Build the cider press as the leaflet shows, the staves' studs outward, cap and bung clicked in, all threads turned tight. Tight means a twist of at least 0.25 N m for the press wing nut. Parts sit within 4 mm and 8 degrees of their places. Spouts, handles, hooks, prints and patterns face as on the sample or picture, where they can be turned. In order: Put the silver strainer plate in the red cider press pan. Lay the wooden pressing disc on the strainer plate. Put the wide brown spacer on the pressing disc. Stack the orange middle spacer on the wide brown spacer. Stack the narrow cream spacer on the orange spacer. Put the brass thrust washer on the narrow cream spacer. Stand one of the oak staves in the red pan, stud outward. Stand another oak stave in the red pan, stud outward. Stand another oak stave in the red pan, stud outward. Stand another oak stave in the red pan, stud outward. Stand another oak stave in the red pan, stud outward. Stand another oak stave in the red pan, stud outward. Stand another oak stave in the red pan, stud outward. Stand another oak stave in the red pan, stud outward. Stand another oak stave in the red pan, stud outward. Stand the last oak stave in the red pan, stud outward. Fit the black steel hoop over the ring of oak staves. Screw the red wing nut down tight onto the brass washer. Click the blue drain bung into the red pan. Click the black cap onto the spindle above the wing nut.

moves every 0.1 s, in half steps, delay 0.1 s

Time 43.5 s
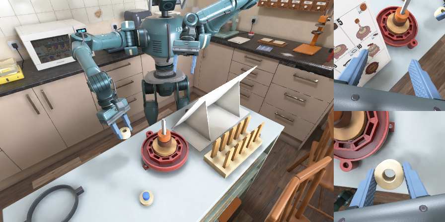C540 R459622362525595483447499415041e408559436 L521586412484577438403500525065e598531481

R590418502502504500500 L620492464506516498500e580552544
R604436501502504500500 L622498464504514498500
R606460501500504500500 L622502464504514496500
R598478501 L622502464504514496500
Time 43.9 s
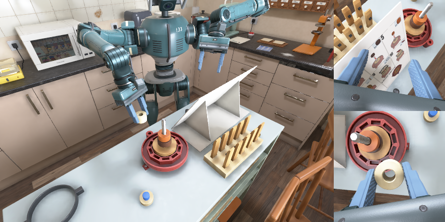C540 R480606362525595483444500417041e424553432 L547584405478579443406499535065e614543490

R574496502500502500500 L620504464504516496500
R546512500 L620506464504516496500
R522514499 L616522466504516496500e516532507
L608544469504516496500e512532501
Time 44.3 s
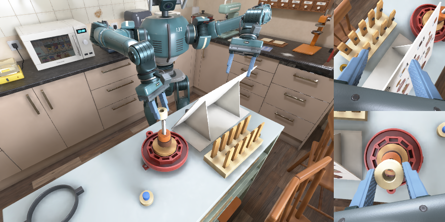C540 R494605363524595483443499418041e433554431 L574586397473582449411499546065e619552493

L593572475504518496500e509538488
L575594480504518496500
L557612485502516496500
R500500500 L541620488502514496500
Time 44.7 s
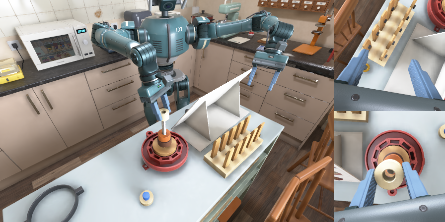C540 R494606363524595482443499418041e433554431 L593603392469584456418499557065e621561490

L532622492502514496500
L530624492502514496500
L530620494504514496500e489544473
L528608493504512496500
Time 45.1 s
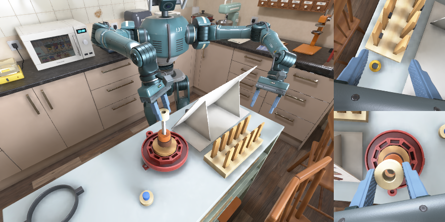C540 R494606363524595482443499418041e433554431 L600630390466586462424499565065e620572485

L522586493502510498500
L514562497500506498500
L508534498500504498500
L504512498
